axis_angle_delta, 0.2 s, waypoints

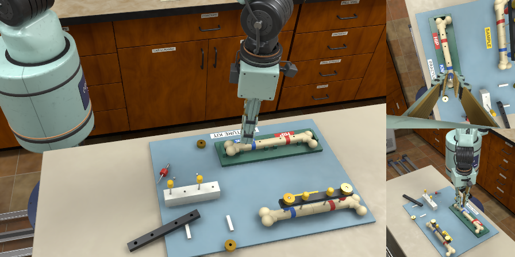R 596 -437 86, 0 0 -100, -30 -95 0, 17. Base. Camera 330 -1070 775, 13 69 -71, 98 -18 1

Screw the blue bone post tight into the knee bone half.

position: 0.0 0.0 0.1; rotation: -0.02 -0.01 -1.00 6.1; gripper: 2.6
base: 0.1 0.0 0.0
